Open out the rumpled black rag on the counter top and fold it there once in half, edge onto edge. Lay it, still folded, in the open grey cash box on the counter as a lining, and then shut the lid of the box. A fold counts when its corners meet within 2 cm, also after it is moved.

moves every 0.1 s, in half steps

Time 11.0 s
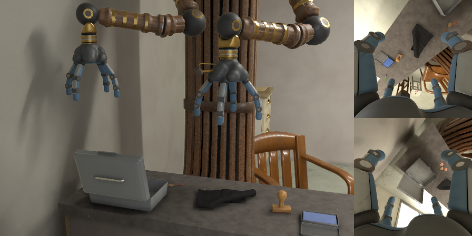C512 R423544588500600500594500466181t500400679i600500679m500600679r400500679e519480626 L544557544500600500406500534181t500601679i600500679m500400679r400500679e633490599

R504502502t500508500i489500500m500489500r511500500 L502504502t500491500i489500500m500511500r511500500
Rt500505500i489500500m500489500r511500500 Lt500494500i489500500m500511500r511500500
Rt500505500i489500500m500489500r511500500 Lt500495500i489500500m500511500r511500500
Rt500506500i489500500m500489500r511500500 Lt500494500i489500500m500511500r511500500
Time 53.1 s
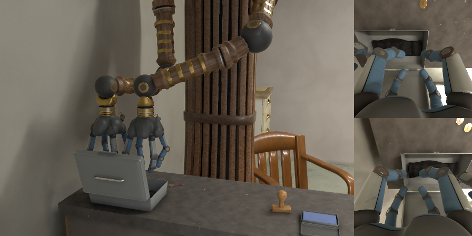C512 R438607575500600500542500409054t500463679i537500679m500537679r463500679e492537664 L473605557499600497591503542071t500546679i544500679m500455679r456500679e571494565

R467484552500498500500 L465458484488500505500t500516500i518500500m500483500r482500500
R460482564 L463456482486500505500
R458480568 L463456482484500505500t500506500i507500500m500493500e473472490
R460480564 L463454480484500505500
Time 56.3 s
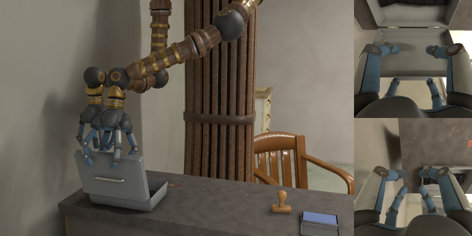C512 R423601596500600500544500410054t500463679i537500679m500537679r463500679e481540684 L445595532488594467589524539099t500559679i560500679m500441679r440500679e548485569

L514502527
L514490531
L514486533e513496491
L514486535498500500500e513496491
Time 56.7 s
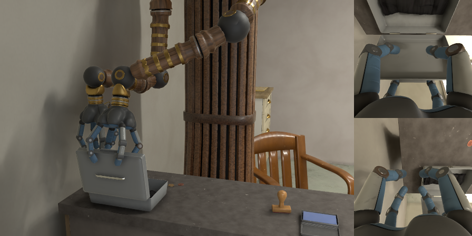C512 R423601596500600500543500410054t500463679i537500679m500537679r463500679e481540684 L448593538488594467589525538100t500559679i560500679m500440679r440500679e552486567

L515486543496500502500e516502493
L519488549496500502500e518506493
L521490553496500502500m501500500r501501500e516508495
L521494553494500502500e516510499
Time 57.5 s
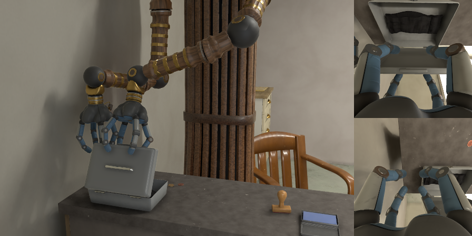C512 R423601596500600500543500410054t500463679i537500679m500537679r463500679e481540684 L456593560484589457587533536100t500559679i560500679m500440679r440500679e560490566

L516534539488500503500
L512548533486500505500
L512550529484500505500e488530529
L512548531486500505500e488526529
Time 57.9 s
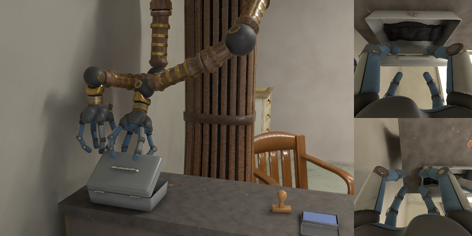C512 R423601596500600500543500410054t500463679i537500679m500537679r463500679e481541684 L458604567482583448586539532101t500561679i560500679m500440679r440500679e559497572

L512544531488500505500e492526530
L512538529490502503500
L512534527492502502500
L513528525496500502500t500498499
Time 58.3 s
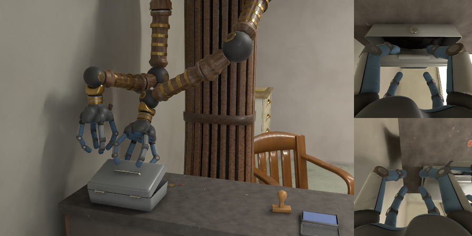C512 R423601596500600500543500410054t500463679i537500679m500537679r463500679e481540683 L460612573479579442585543529101t500561679i560500679m500440679r440500679e558503578

L511520523498500502500
L509514521
L509514521t500498500
L509514519
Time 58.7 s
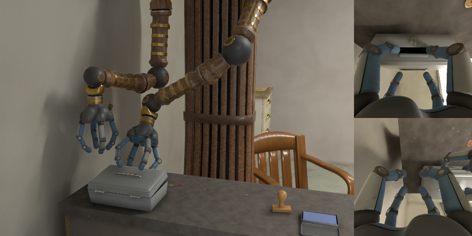C512 R423601596500600500543500410054t500463679i537500679m500537679r463500679e481540683 L462617577479579442585544529100t500560679i560501679m500440679r440500679e558507582

L507512514
L505514510e491502510
L504518508e489502509
R502498500 L504520506
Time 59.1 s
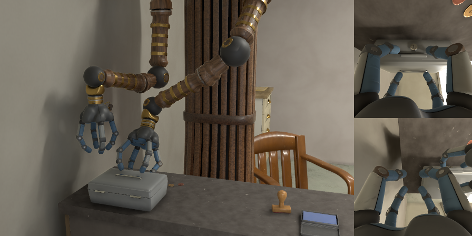C512 R423601596500600500543500410054t500463679i537500679m500537679r463500679e481540683 L462620579479578442585544529099t500559679i560500679m500440679r440500679e557508584

L504520504t500501500
L504516500
L504508502
Lr501501500
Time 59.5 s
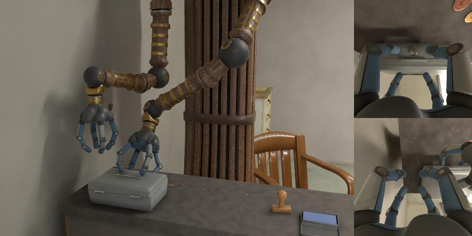C512 R423601596500600500544500410054t500463679i537500679m500537679r463500679e481540683 L462623580479578441585545528101t500559679i560500679m499438679r439498679e556509586

Lm501502500
hold
L504502500m502503500r503503500
L506490504
L507472510504500498500
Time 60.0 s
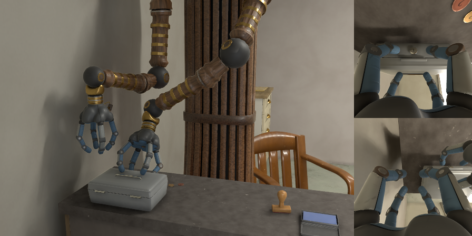C512 R423601596500600500543500410054t500463679i537500679m500537679r463500679e481540683 L463621580479578442585544528099t500559679i560500679m500440679r441501679e557509586

L509444515e510480471
L509424519502500498500m499500500r500499500e510474465
L509416517r499499500e510474465
L505418512e508474468
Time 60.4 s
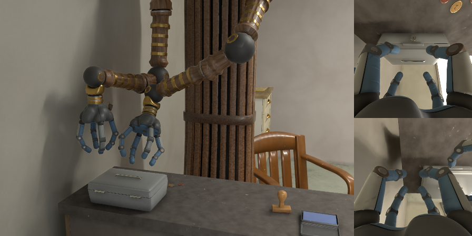C512 R423601596500600500543500410054t500463679i537500679m500537679r463500679e481541683 L464605584479579443586543529099t500559679i560500679m500441679r441500679e560504578

L504436508e503480478
L504458506e501486488
L504478502
hold
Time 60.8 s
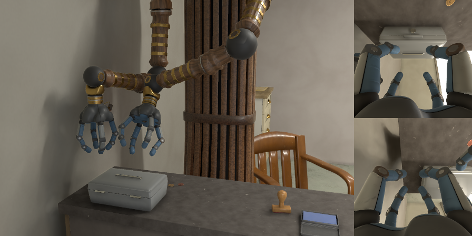C512 R423601596500600500543500410054t500463679i537500679m500537679r463500679e481540683 L464597584480579443586543529099t500559679i560500679m500441679r440500679e561501575

hold
hold
hold
hold
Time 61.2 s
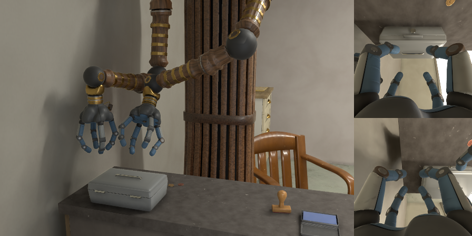C512 R423601596500600500543500410054t500463679i537500679m500537679r463500679e481540683 L464597584480579443586543529099t500559679i560500679m500441679r440500679e561501575

hold
hold
hold
hold
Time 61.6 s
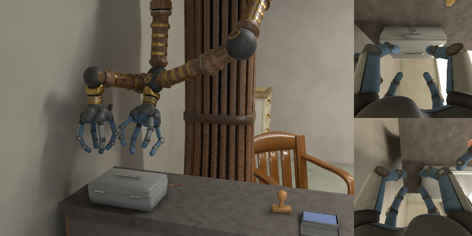C512 R423601596500600500543500410054t500463679i537500679m500537679r463500679e481540683 L464597584480579443586543529099t500559679i560500679m500441679r440500679e561501575

done
